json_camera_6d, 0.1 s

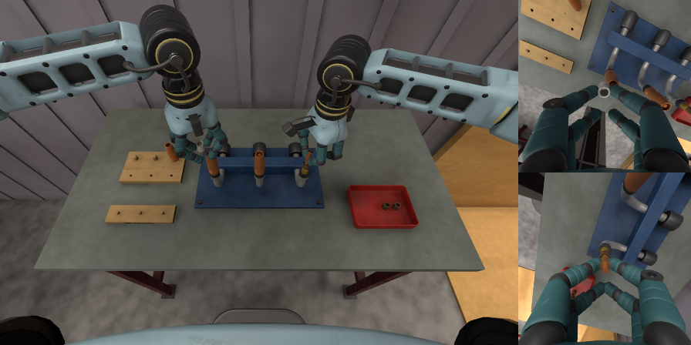R 129 -40 558, 0 55 83, -37 -78 51, 5, tips 19 -10 130, 19 11 130, -19 5 128, -19 -5 127. L -116 -47 504, 0 55 84, 92 -32 21, 12, tips 19 13 131, 19 -15 131, -19 -12 130, -19 13 130. Base. Head 0 57. Camera 632, 0 -55 -84
{"right": {"position": [0.129, -0.040, 0.558], "rotation": [-0.929, 0.308, -0.202, -0.369, -0.775, 0.513], "gripper": 0.005, "thumb": [0.019, -0.010, 0.130], "index": [0.019, 0.011, 0.130], "middle": [-0.019, 0.005, 0.128], "ring": [-0.019, -0.005, 0.127]}, "left": {"position": [-0.116, -0.047, 0.504], "rotation": [-0.384, -0.773, 0.505, 0.923, -0.319, 0.213], "gripper": 0.012, "thumb": [0.019, 0.013, 0.131], "index": [0.019, -0.015, 0.131], "middle": [-0.019, -0.012, 0.130], "ring": [-0.019, 0.013, 0.130]}, "base": [0.000, 0.000, 0.000], "head": [0.003, 0.990]}

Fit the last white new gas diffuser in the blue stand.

{"right": {"position": [0.129, -0.043, 0.555], "rotation": [-0.910, 0.346, -0.227, -0.414, -0.759, 0.502], "gripper": 0.000, "thumb": [0.019, 0.015, 0.116], "index": [0.019, -0.026, 0.103], "middle": [-0.019, -0.024, 0.106], "ring": [-0.019, 0.024, 0.107]}, "left": {"position": [-0.116, -0.047, 0.504], "rotation": [-0.384, -0.773, 0.504, 0.923, -0.320, 0.212], "gripper": 0.000, "thumb": [0.019, 0.012, 0.131], "index": [0.019, -0.012, 0.130], "middle": [-0.019, -0.012, 0.130], "ring": [-0.019, 0.013, 0.130]}, "base": [0.000, 0.000, 0.000], "head": [0.004, 0.990]}
